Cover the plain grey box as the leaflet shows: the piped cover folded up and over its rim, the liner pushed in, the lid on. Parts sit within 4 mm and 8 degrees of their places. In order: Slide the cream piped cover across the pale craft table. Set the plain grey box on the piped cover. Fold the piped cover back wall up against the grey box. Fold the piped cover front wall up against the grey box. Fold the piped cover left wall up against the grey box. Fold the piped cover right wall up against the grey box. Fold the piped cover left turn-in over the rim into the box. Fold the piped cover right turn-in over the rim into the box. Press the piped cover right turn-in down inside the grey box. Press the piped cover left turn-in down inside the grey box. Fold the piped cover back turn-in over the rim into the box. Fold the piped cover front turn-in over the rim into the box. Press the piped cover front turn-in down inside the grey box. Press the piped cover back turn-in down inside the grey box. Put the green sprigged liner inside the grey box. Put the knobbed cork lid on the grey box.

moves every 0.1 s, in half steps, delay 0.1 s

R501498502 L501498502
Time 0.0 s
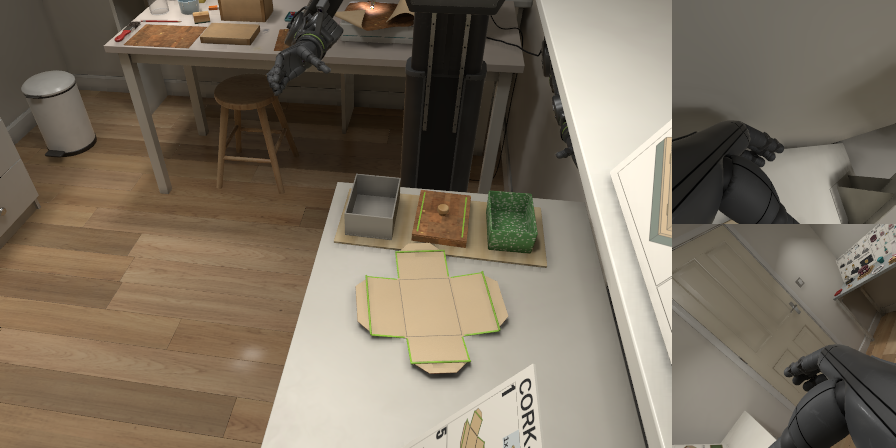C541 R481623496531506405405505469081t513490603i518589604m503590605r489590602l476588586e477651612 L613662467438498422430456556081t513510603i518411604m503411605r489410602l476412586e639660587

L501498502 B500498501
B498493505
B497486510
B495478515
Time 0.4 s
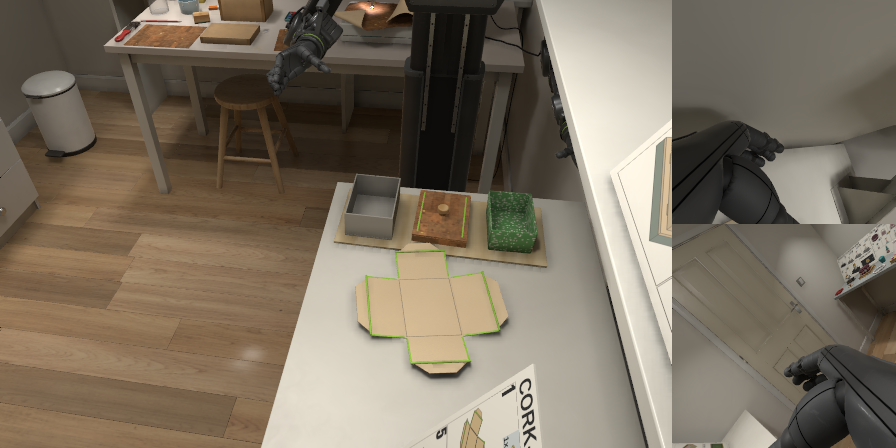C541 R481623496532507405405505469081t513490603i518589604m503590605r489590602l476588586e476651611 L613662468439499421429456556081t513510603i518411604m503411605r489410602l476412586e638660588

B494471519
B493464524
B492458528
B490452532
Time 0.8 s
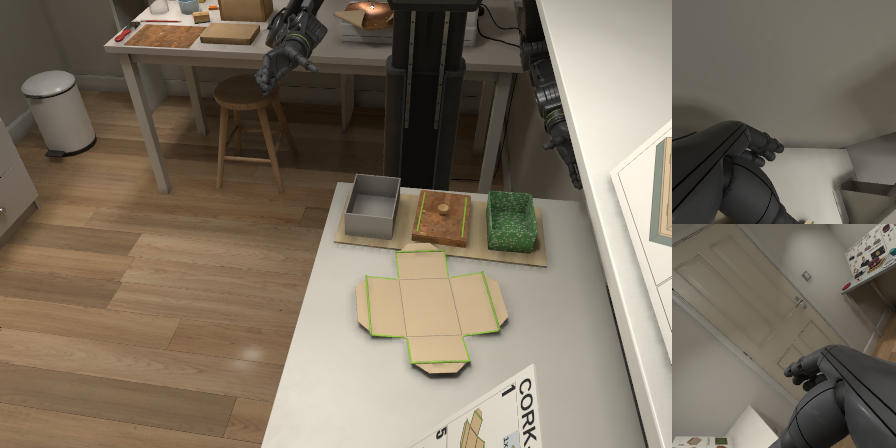C541 R474623496538506408407505463081t513490603i518589604m503590605r489590602l476588586e464651611 L608662476444498417426456551081t513510603i518411604m503411605r489410602l476412586e627660596

B490447535
B489443538
B488439541
B488435543
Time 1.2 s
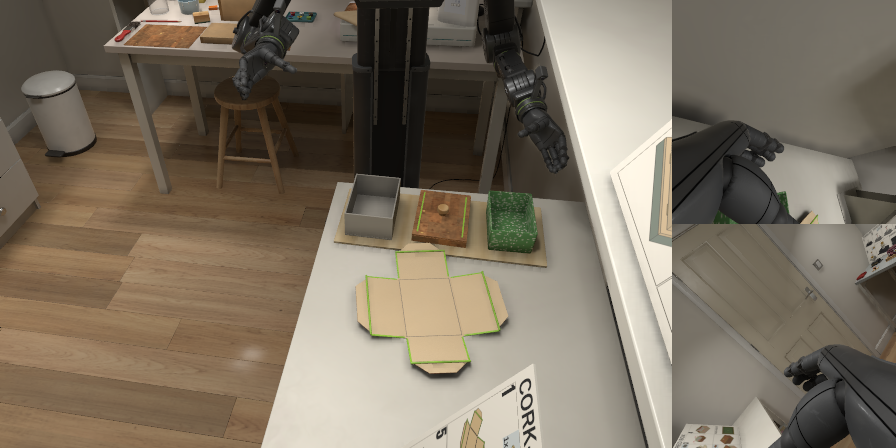C541 R465623495546506412411505454081t513490603i518589604m503590605r489590602l476588586e442651607 L601662488452498412421456544081t513510603i518411604m503411605r489410602l476412586e606660611

B488433544
B488431546
B487430547
B487431546
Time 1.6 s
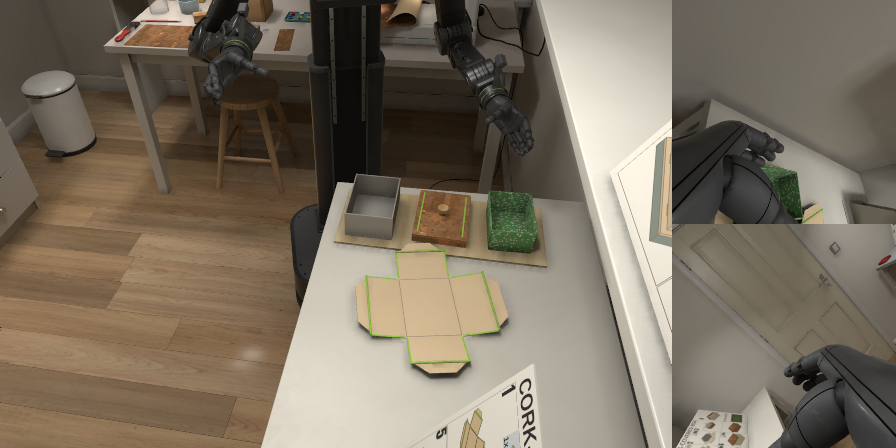C541 R453623492558506419418505443081t513490603i518589604m503590605r489590602l476588586e414651600 L587662503464498407416457533081t513510603i518411604m503411605r489410602l476412586e577660625

B488432545
B488433545
B488435544
B488438541
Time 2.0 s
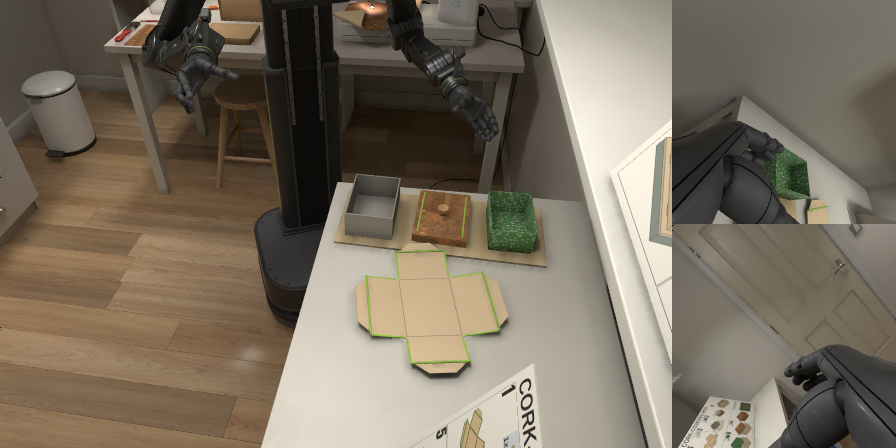C541 R439623486570506429428505431081t513490603i518589604m503590605r489590602l476588586e387651589 L570662518479499402412457520081t513510603i518411604m503411605r489410602l476412586e545660636

B489442538
B490447535
B491452532
B491457529
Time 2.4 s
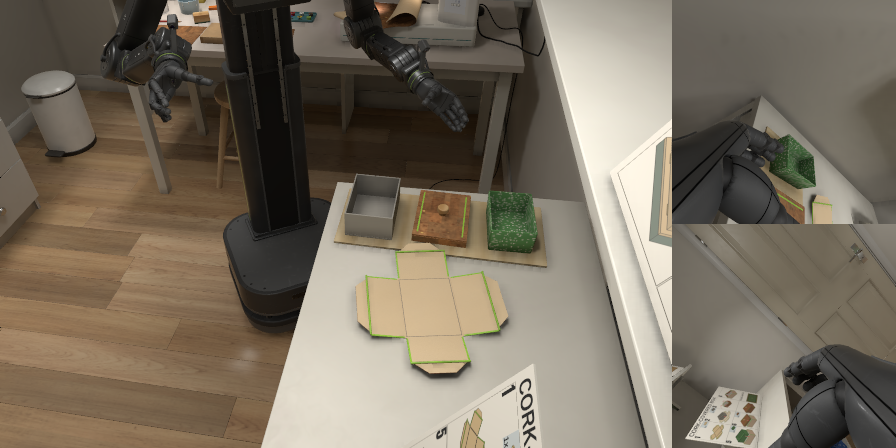C541 R430623481577506436436505424081t513490603i518589604m503590605r489590602l476588586e366651576 L557662526489499401410457511081t513510603i518411604m503411605r489410602l476412586e516660642

B493463525
B494470520
B495478515
B496485510
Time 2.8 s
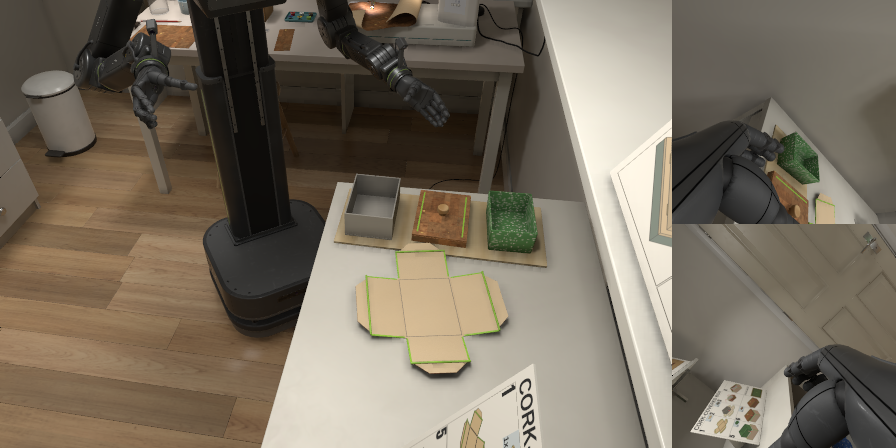C541 R423623476582506442442505419081t513490603i518589604m503590605r489590602l476588586e353651566 L547662531497499400410457503081t513510603i518411604m503411605r489410602l476412586e498659643

B498492505
B500496503
B503495504
B507490508
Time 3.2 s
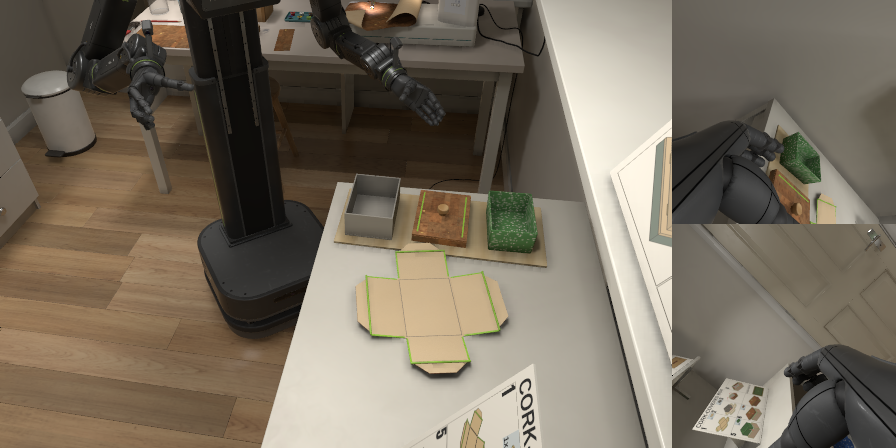C541 R423623475583506444444505418081t513490603i518589604m503590605r489590602l476588586e349651564 L545662533499498400410456502081t513510603i518411604m503411605r489410602l476412586e493659644

B510484512
B513478516
B516472520
B519468524
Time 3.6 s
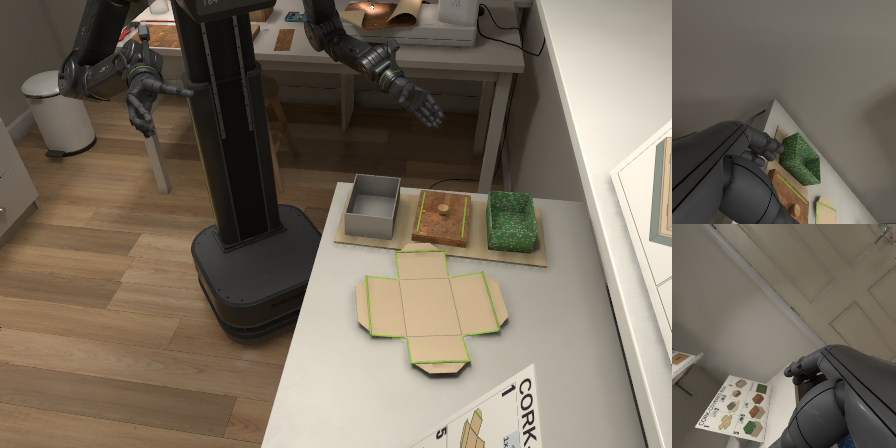C541 R424623467585506447447505415081t513490603i518589604m503590605r489590602l476588586e347651554 L544662530503498400410456498081t513510603i518411604m503411605r489410602l476412586e488660639

B521463528
B524459531
B527455534
B530451537
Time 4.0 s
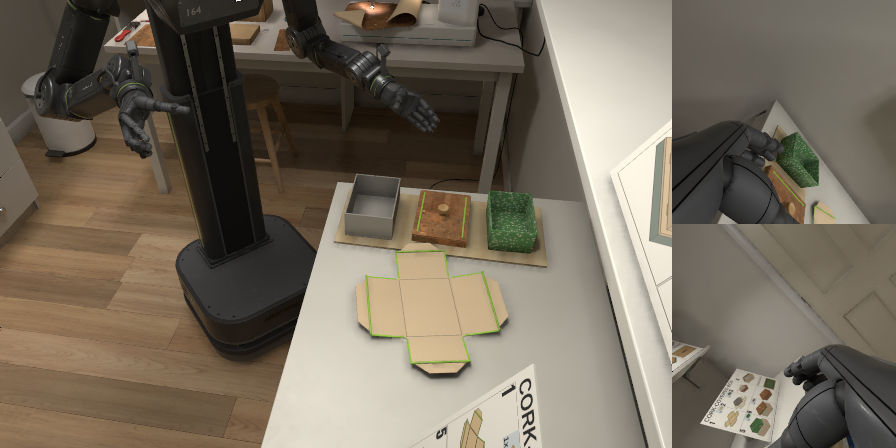C541 R426622453588506454453505412081t513490603i518589604m503590605r489590602l476588586e342651532 L541662525510498401410456491081t513510603i518411604m503411605r489410602l476412586e476660629

B532448540
B533445542
B535442543
B537441545
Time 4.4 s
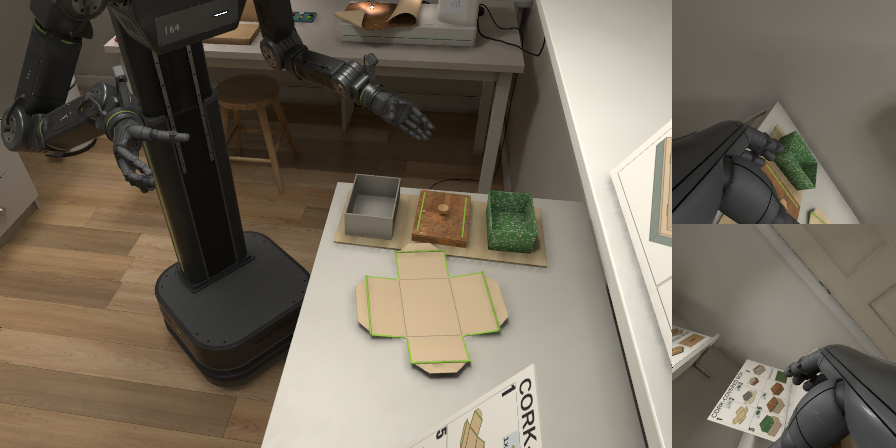C541 R432623428594506466466505406081t513490603i518589604m503590605r489590602l476588586e339651500 L537662514524498403412456479081t513510603i518411604m503411605r489410602l476412586e460660611

B538440546
B538438547
B538438547
B538438547
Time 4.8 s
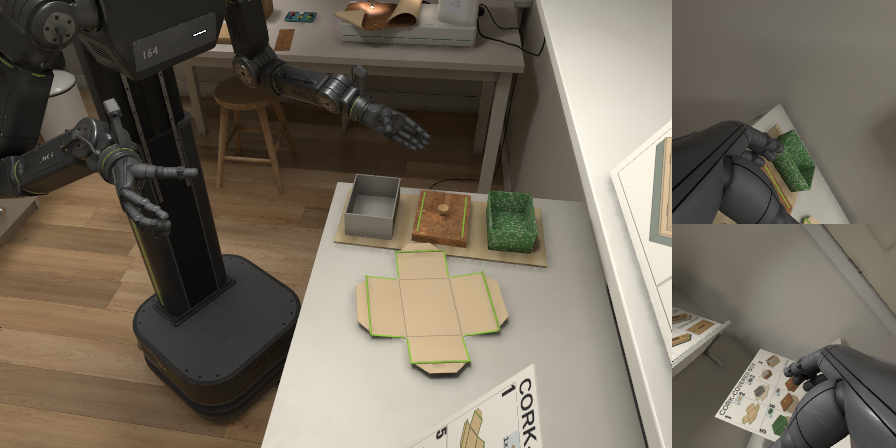C541 R443623403598506480479505402081t513490603i518589604m503590605r489590602l476588586e341651462 L534662503537499407416456467081t513510603i518411604m503411605r489410602l476412586e445660589

B538438547
B537439546
B536441545
B535443543
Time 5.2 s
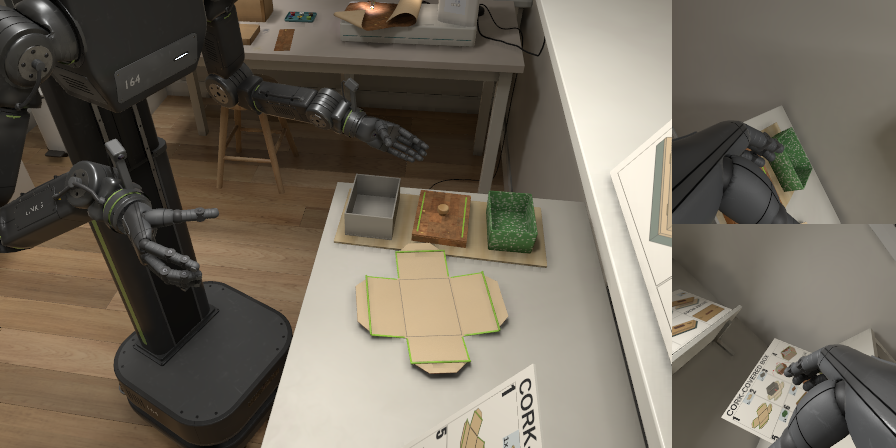C541 R456623380600506494493505400081t513490603i518589604m503590605r489590602l476588586e347651423 L533662492550499413422457456081t513510603i518411604m503411605r489410602l476412586e432660564

B533446542
B531449539
B529452536
B527455534
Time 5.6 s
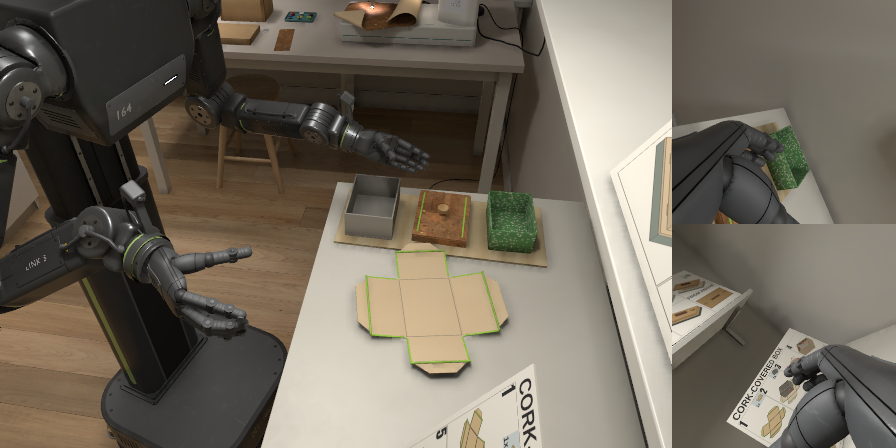C541 R470623363600506505504505400081t513490603i518589604m503590605r489590602l476588586e358651390 L533662483559499419427457447081t513510603i518411604m503411605r489410602l476412586e424660540

B524460531
B522464527
B519469523
B515474520
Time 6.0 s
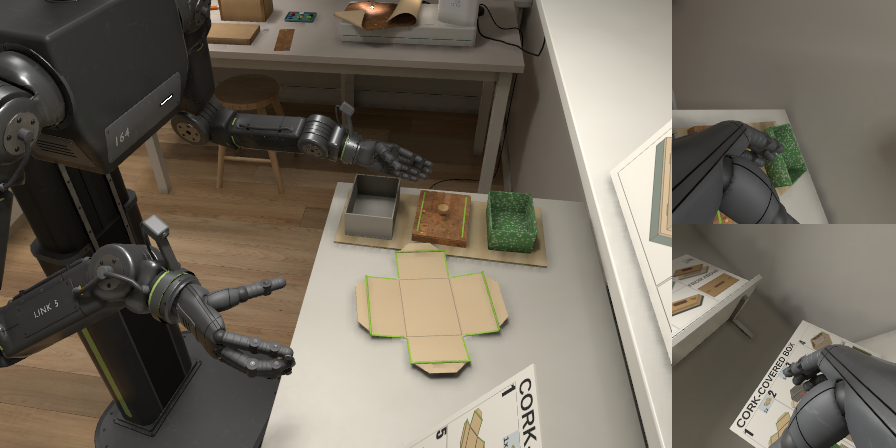C541 R484623349599506515515505401081t513490603i518589604m503590605r489590602l476588586e368651367 L534662475567499426433457440081t513510603i518411604m503411605r489410602l476412586e420660522

B512479516
B509484511
B505490507
hold
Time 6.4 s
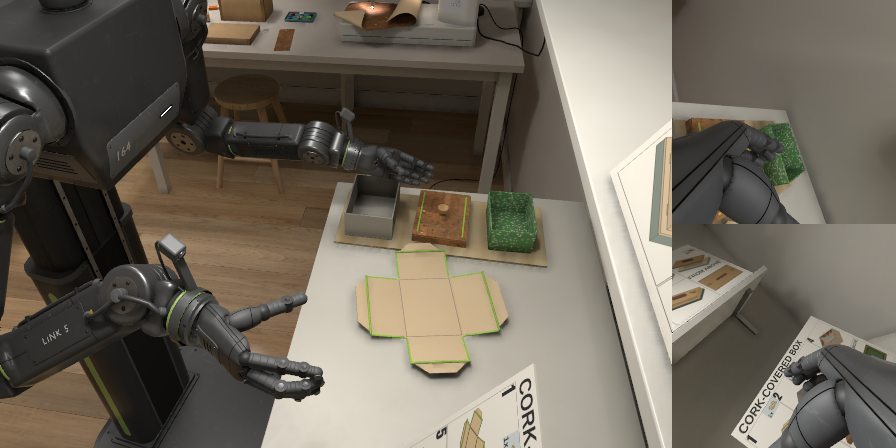C541 R490623343598506519519505402081t513490603i518589604m503590605r489590602l476588586e375651354 L535662471570499429435457437081t513510603i518411604m503411605r489410602l476412586e419659513

hold
hold
hold
hold
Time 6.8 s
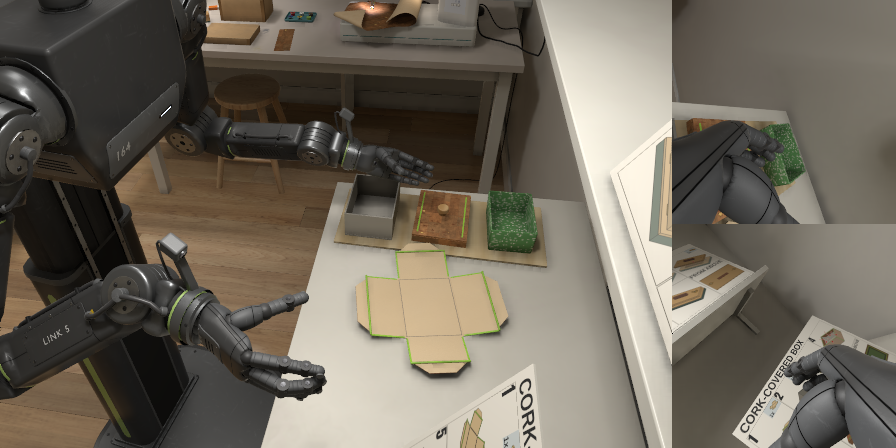C541 R490623344598506519519505402081t513490603i518589604m503590605r489590602l476588586e375651353 L535662472570498429436456437081t513510603i518411604m503411605r489410602l476412586e419659512

hold
hold
hold
hold
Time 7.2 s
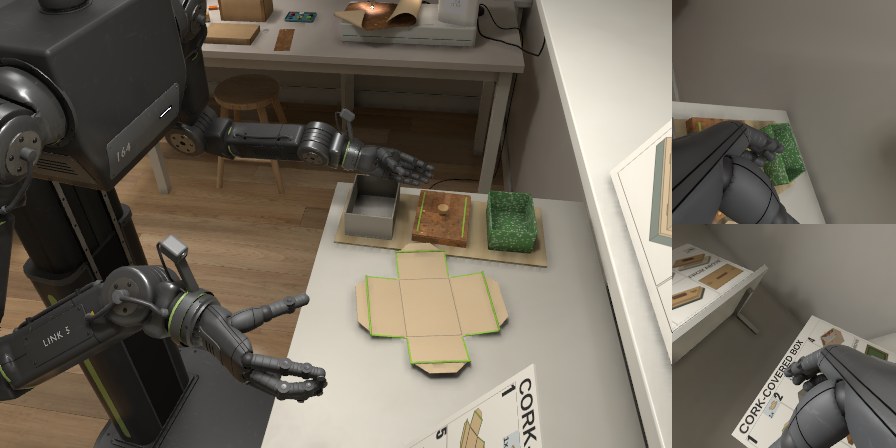C541 R490623343598506519519505402081t513490603i518589604m503590605r489590602l476588586e375651353 L535662471570499429436457437081t513510603i518411604m503411605r489410602l476412586e419660512

Rt512507502i500505498m500502500
Rt538530498i502515492m500512498r500506498l499501499
Rt550555484i503522487m500523493r498514494l497503498
Rt534572467i504524482m500531485r497525485l494509493
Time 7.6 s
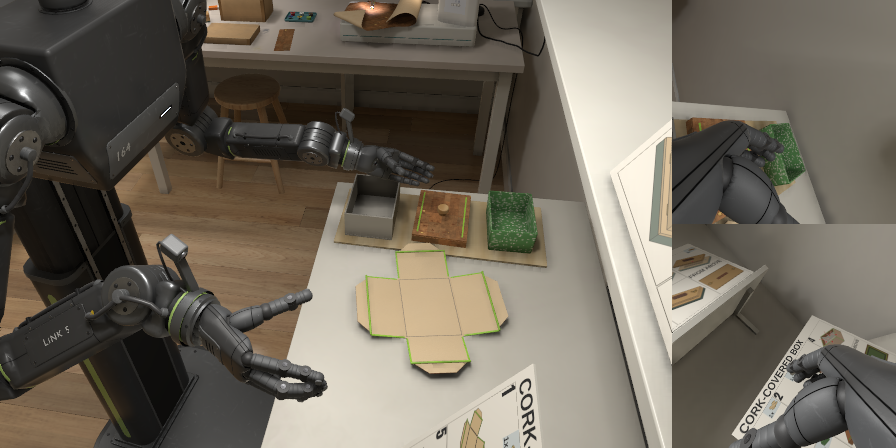C541 R490623344598506519519505402079t539506605i519598600m503598604r489594601l476588586e375651353 L535662471570499429436456437081t513510603i518411604m503411605r489410602l476412586e419660512

Rt501569461r497520487l492514488
Rt484546472i502509491m500512491r498513490l493513487
Rt482523486m500507493r498509492
Rt490508497r499505495
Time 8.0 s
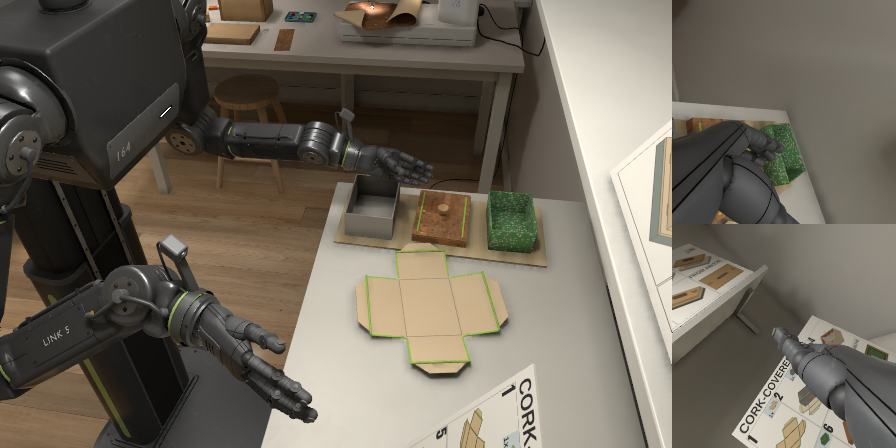C541 R490623344598506519519505402028t558579566i522617586m503624591r486616587l469598578e375651353 L535662471570499429436456437081t513510603i518411604m503411605r489410602l476412586e419660512

R500500503t495502500i500501499r499503497 Lt500498501i500502501m500502500r500502500l500501501
R506516515491498504500r500501499 L500500503507504503500t500493501i500507501m500508500r500508500l500506503
R513538532480494509500i500501499 L501504504515508504500t500489501i500512501m500512500r500512500l500509504
R522560548469492515500t499501500i500501499 L502506506523512506500t500487500i500512500m500512500r500512500
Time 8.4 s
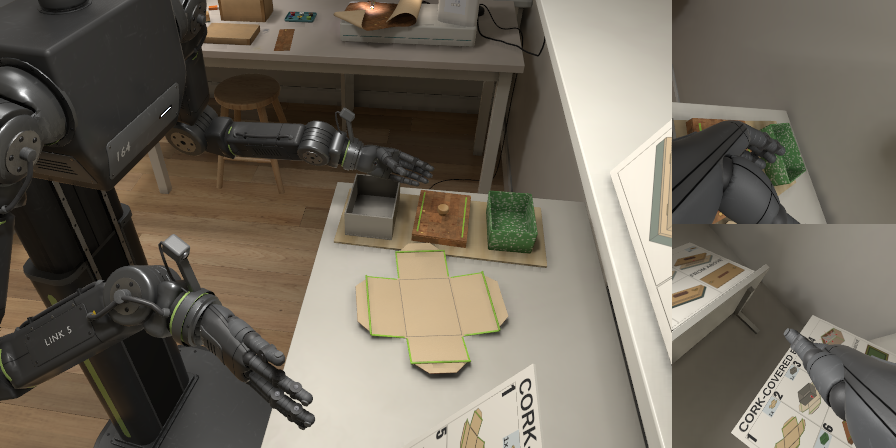C541 R491624345598508520520503402024t548586563i522618585m503629586r485622582l467601575e375651354 L535662471570500428435457437077t513505604i518417606m503416605r489415602l476416588e419659512

R527574559461490520500t498501500i500501499r500500499e507512517 L502508506529516506500t500488500i500511500m500512500r500512500l501506503
R530580567457488523500t499501500i500501499r500501499e512512516 L500508507532516507500t500488500i500511500m500512500r500512500l501509502
R531584569456488524500i500501499r500499500e516512516 L501508509533518509500t500487500i500512500m500512500r500512500l500514502
R529586570456488524500r500499501e520514518 L501508509533518509500t500488500i500511500m500512500r500512500l500513500
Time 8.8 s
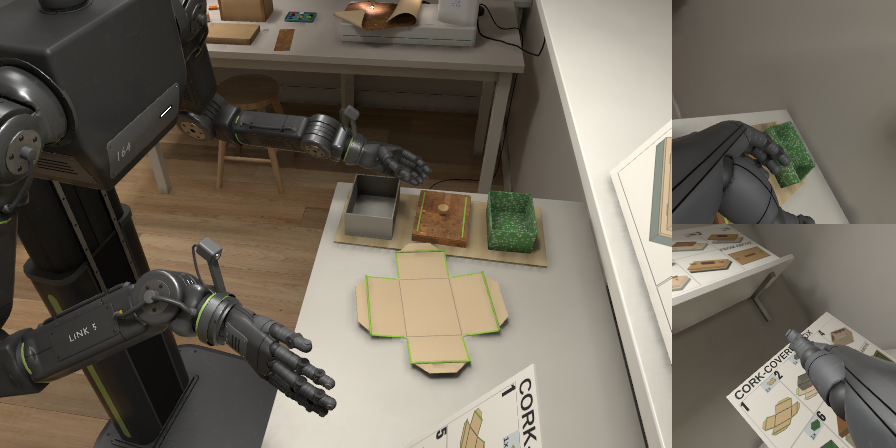C541 R495636354595522521525485404024t546587563i522619584m503629586r485623581l467601574e377653357 L535664472564514424432465436046t513490605i518432606m503431605r490431602l477427592e423657521

R531586571456488524500t501500500i500501499 L503508508533518509500t500493500i500505500m500507500r500507500
R531586571456486524500 L502508506532520507500t501491498i500506499m500503499r500506500l500507500
R532584573456484524500 L500506507532520507500t500501500i500502500m500502500r500502500l500502500
R531582571457482523500t498501500i500501499 L500506510531522505500t500499500i500502500m500501500r500502500l500503500
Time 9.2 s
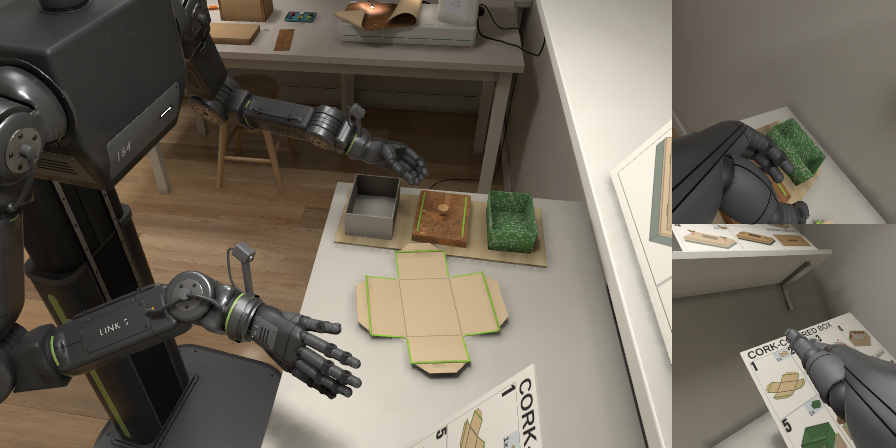C541 R500650365590539520534467412024t548587562i522620583m503629586r485621582l467601574e380656361 L535666473555530422427473438025t513479604i518441605m503440605r490441602l477439592e430652531

R529578573458480524500t497501500e537508504 L498506511528524505500t501485496i500509498m500505499
R529576573461478525500e540506498 L499506513526526502500t499500500i500502500m500501500
R529574573461476525500t499500500i500500499e544504493 L498506514522530499500t500495499i500503499m500502499
R527570574463474524500t502499500e547502491 L497506517519532499500t499506502i500497501m500500501
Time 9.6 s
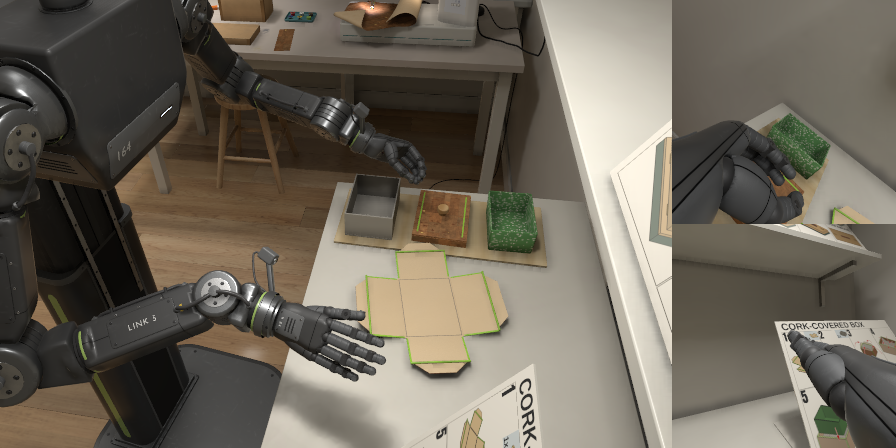C541 R505663376582555518548453426024t545588562i522620582m503629586r485621582l467602574e386658363 L535667475544543421420480444017t513474603i518446605m503443605r490443602l477441592e436644540

R527566574464472525500l499502498 L495506518515534497500
R525562573467470526500i500499500 L494504519512536496500
R525558573468468527500l499502497 L492504520509538496500
R523554572471466528500i500503496l500502498 L492502523505540494500
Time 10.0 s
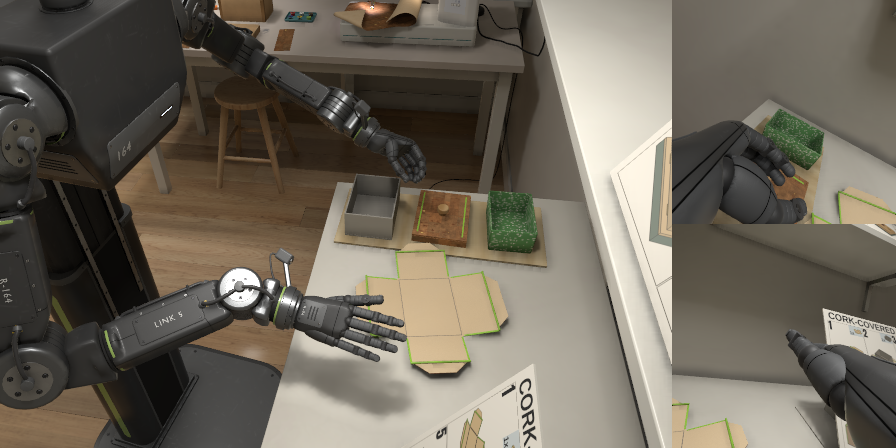C541 R510675388571569517564448444023t547587562i522617586m503629586r485621582l466603572e394658362 L534669477530549418410486459021t512477604i518444605m503443605r490443602l477441592e442634549

R523550572474464528500l500501499 L492502523501542492500
R522544570478462528500l500499501 L491500526499544491500
R521540568478460528500l500499500e578480475 L490500527496544491500
R518538568480460527500e582476477 L491498529496544491500
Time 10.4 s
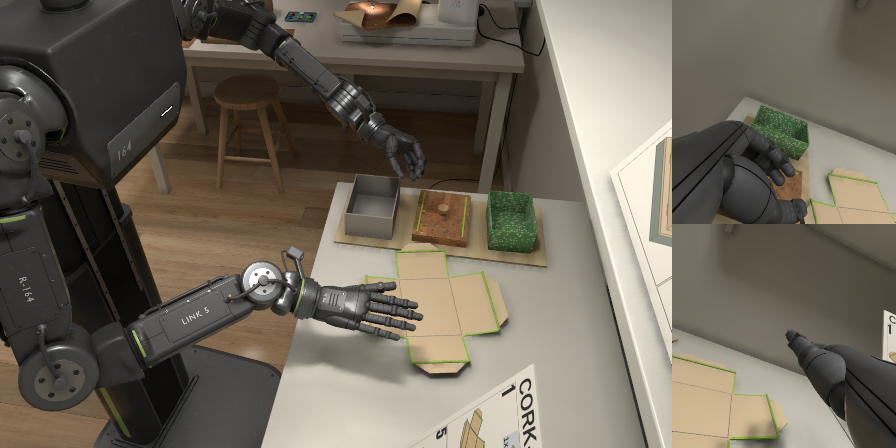C541 R513682398558579518579451463024t547587562i522618584m503629586r485621582l466604571e404658360 L533670480515549414403489477021t512477604i518444605m503444605r490443602l477441592e450620556

R518538568481460528500i500499500l500500499 L490500531494544492500
R518536568481460528500l500500501 L489498532494544492500
R521536568481462528500i501503496 L486500532494546492500
R519540565479462529500i501504495l500500501 L485506528496546491500
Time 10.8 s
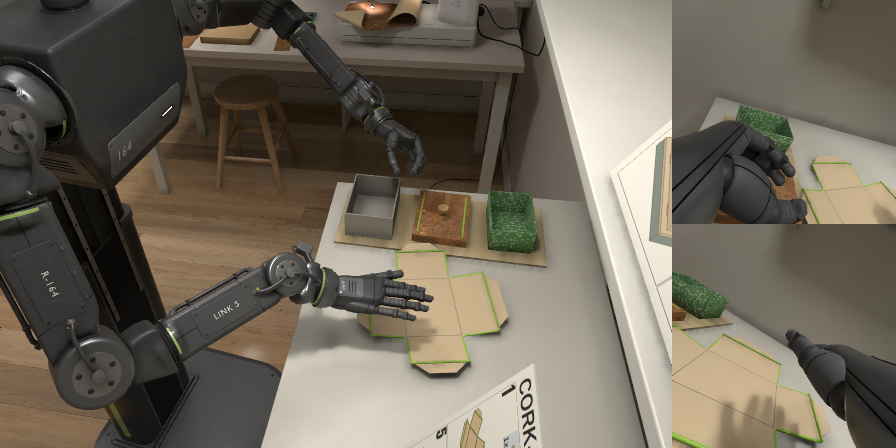C541 R516689409542589519591460486023t547587562i522616587m503629586r485621582l466603571e416654358 L532670484496546411400495501021t512477604i518444605m503444605r490443602l477441592e459608557

R517544559478464528500 L486516522497544492500
R513548542479468522500l500500499 L490530514501536494500
R507548524483476517500 L495538506505528497500
R501536509488484511500l500499500 L496532501505518497500
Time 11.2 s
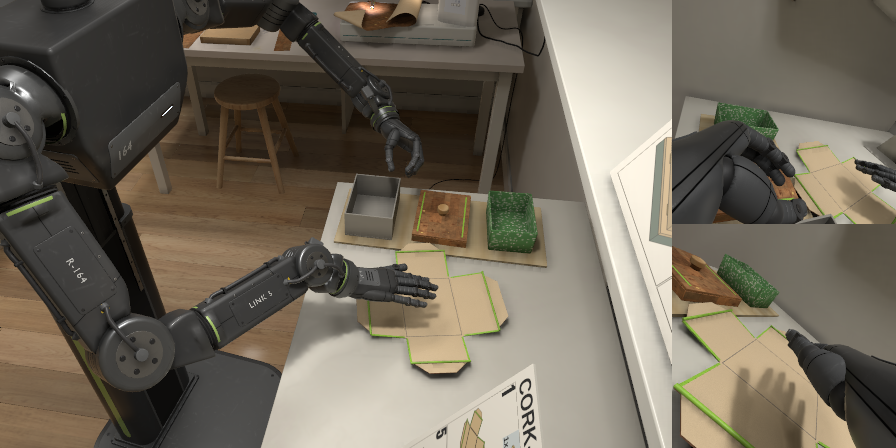C541 R519698420524596513596475511024t547587562i522618585m503629586r485621582l466603572e429650360 L529673488476545414404500526021t512477604i518444605m503444605r490443602l477441592e462609555

Rl500499500 L496520498
R497506500497496502500l500499501
R497502500l500502497
hold
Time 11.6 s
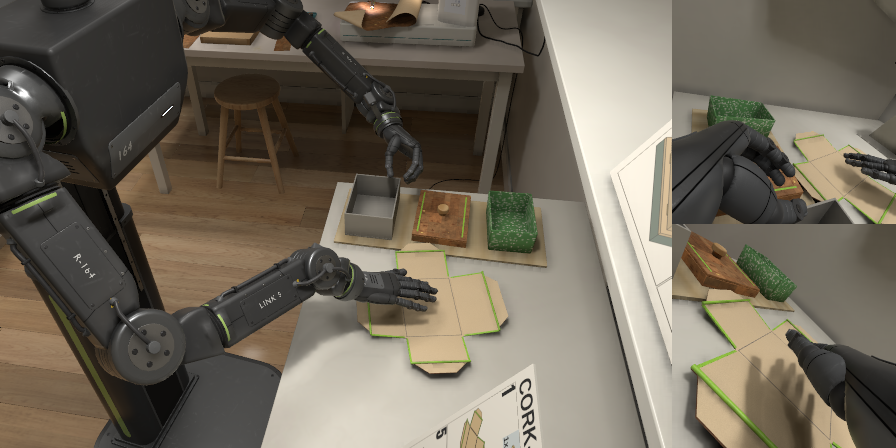C541 R519701420520598510596479517024t547587562i522618585m503629586r485621582l467600576e433649361 L529676488472547416405500532021t512477604i518444605m503444605r490443602l477441592e464612553

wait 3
L496496498
R496496498
L496496498
hold
hold
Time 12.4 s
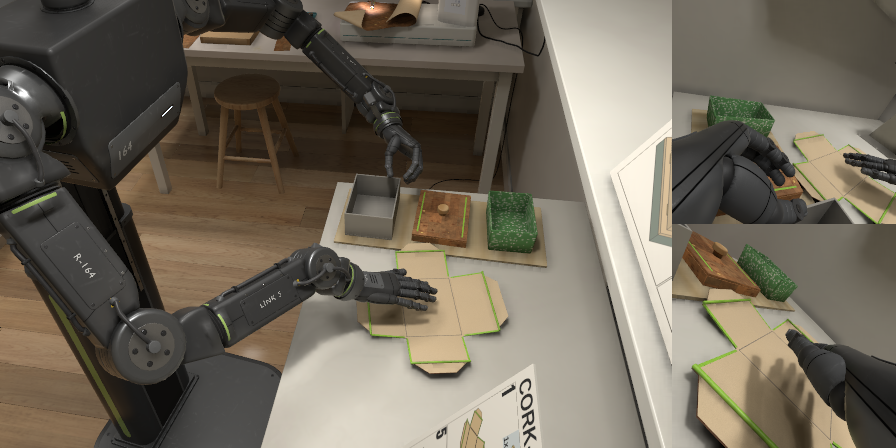C541 R519701420520598510596479517024t547587562i522618585m503629586r485621582l467601574e433649361 L529676488472547416405500532021t512477604i518444605m503444605r490443602l477441592e464612553

R497512500
R497526500
R497536500i500502497
R497540500
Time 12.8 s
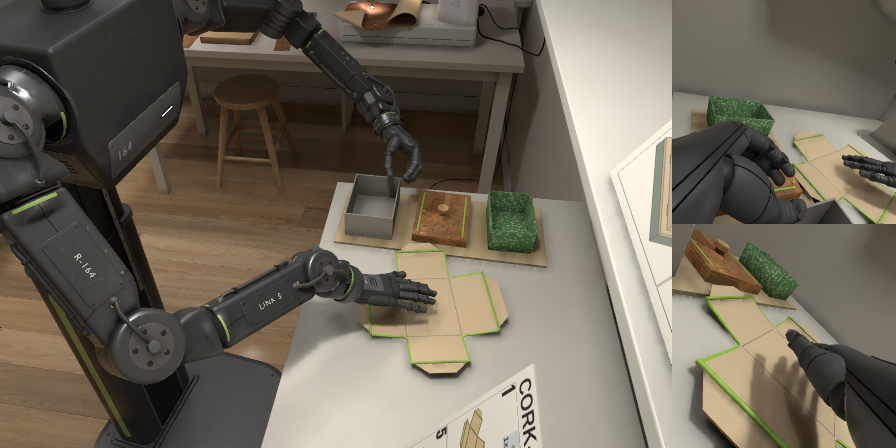C541 R519703420519598510596479517024t547587562i522618584m503629586r485621582l467602574e433649362 L529676488472547416405500532021t512477604i518444605m503444605r490443602l477441592e464612553

R497540500l500499500
R490538497e496508512
R464526491l499502497e475510493
R434514483e452512470
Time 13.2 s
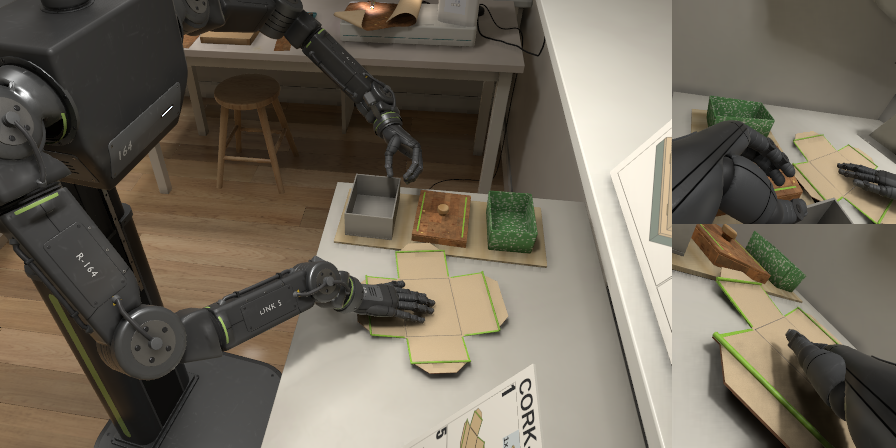C541 R518710420520598510596479517024t547587562i522618584m503629585r485621582l467599576e432651364 L529676488472547416405500532021t512477604i518444605m503444605r490443602l477441592e464612553

R410508476500502500500i500502497m501499501e430514456
R397504472
R400504473m501498503
R415498477i500501497
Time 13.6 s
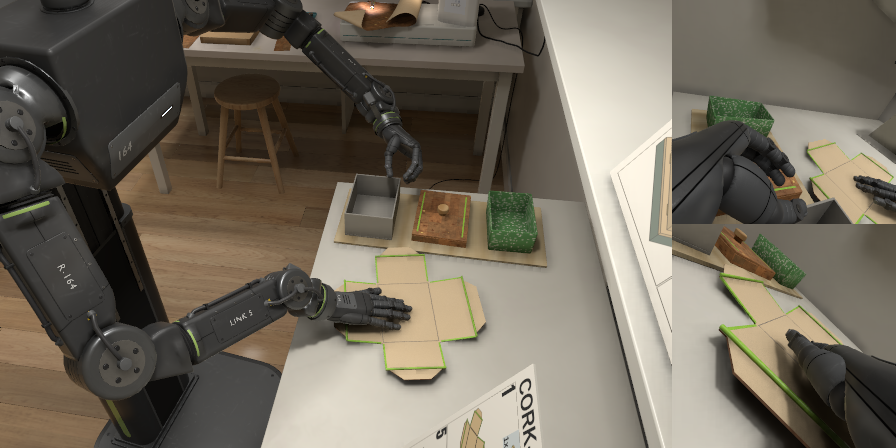C541 R505711417521597510596478516025t547587562i522620583m504630584r485623581l467601574e423653359 L529676488472547416405500532021t512477604i518444605m503444605r490443602l477441592e464612553

R440476484m500497503
R466448490i500501497m500499502
R485420496i500500499m500498502l500499501
R493406497i500499500m500500499l500502498e513474466
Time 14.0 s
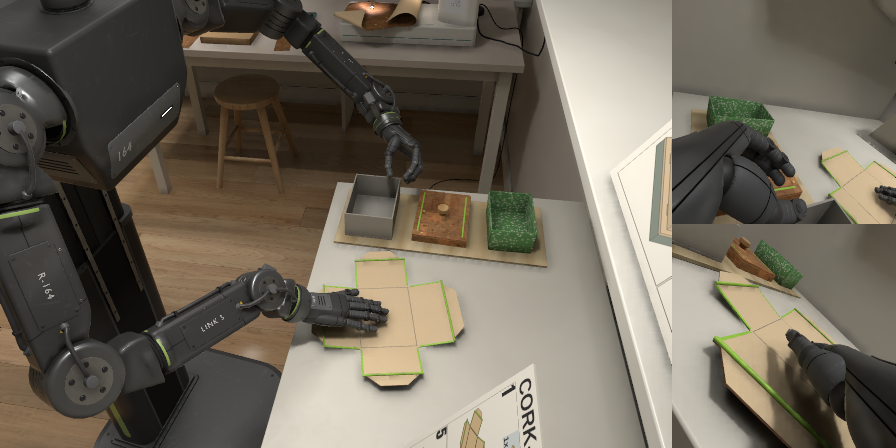C541 R496706414520597510596478516024t547587562i522619583m504629586r485621582l467602574e414653353 L529676488472547416405500532021t512477604i518444605m503444605r490443602l477441592e464612553

R496412498e517476469
R497426500i501503496m500501499
R497452500l500500499
Rl500500499
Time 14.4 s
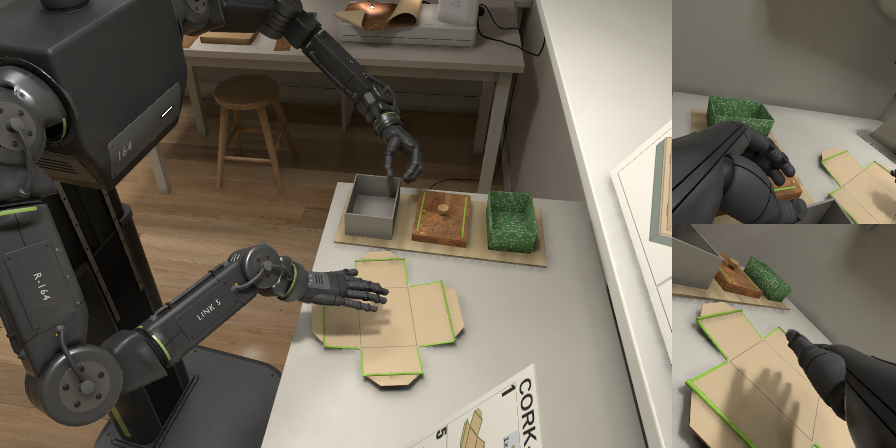C541 R496693414520598510596479516024t547587562i522618585m504629586r485621582l467603572e416649348 L529676488472547416405500532021t512477604i518444605m503444605r490443602l477441592e464612553

hold
Ri500499500l500501499
hold
Ri500503497
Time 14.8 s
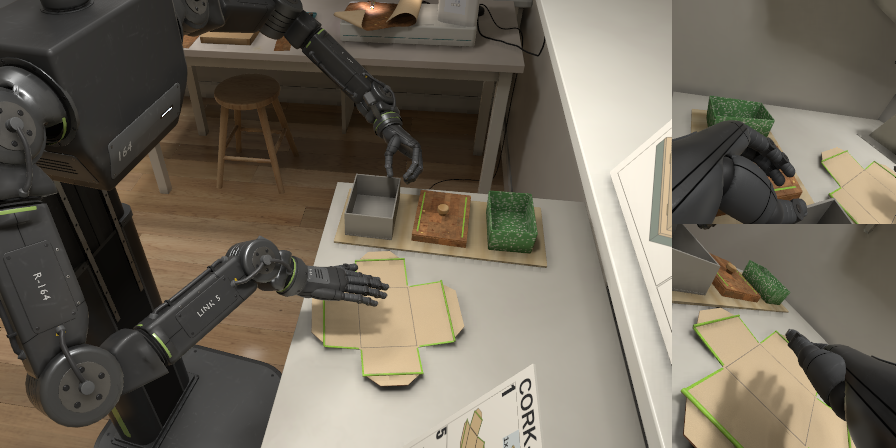C541 R496691414520598510596479516023t547587562i522617586m504629586r485621582l467603571e416649348 L529676488472547416405500532021t512477604i518444605m503444605r490443602l477441592e464612553

Ri500504496
Rt509494504i499500501m500498502
Rt519473517i498488511m500490509r501496505l500499502
Rt511448532i497482515m499476516r502487511l503495506
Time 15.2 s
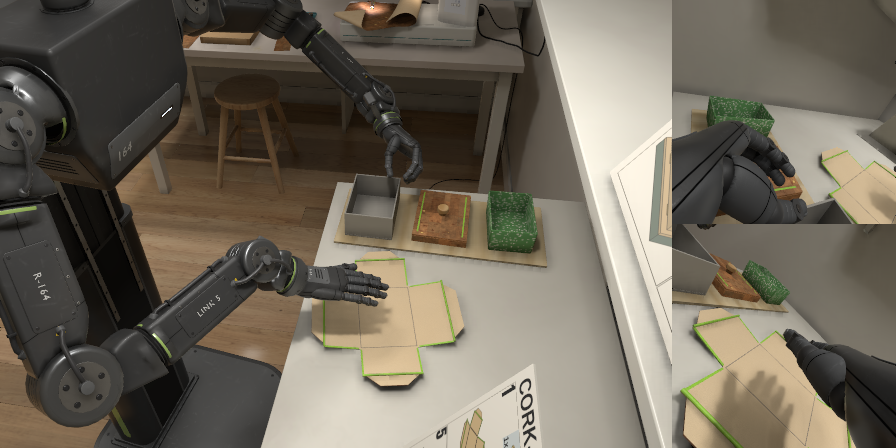C541 R496691414520598510596479516026t552584565i522617585m504627587r485621582l467603571e416649348 L529676488472547416405500532021t512477604i518444605m503444605r490443602l477441592e464612553

Rt483428538i496475516m499471515r503480514l506490511
Rt451428525i497481511m500473510r503476514l508489511
Rm500484504r502482509l506493506
Rt472475499r501489505l503496503
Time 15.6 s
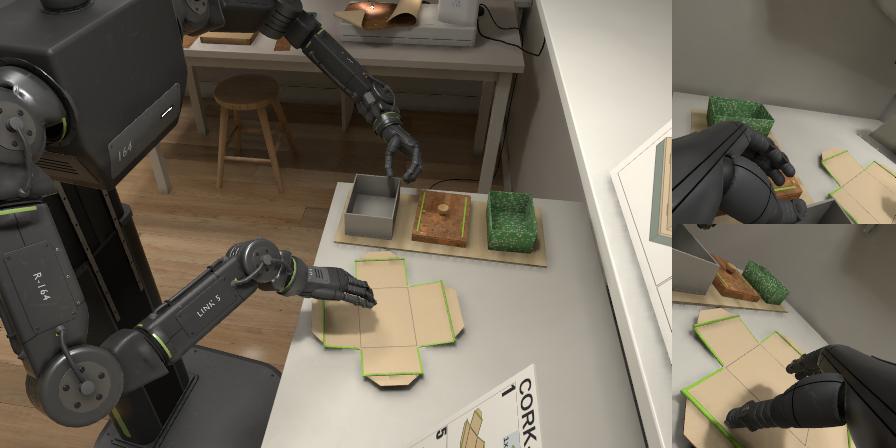C541 R496691414520598510596479516075t532505606i518592603m503594605r489598599l474593582e416649348 L529676488472547416405500532021t512477604i518444605m503444605r490443602l477441592e464612553

Rt489491497l502496503
Rm500499500 L497500500t500498500i500502500m500502500r500503500l500503500
L497516500t501495499m500502499
Rt499499500 L496534498t500498500m500502500r500502500l500502500
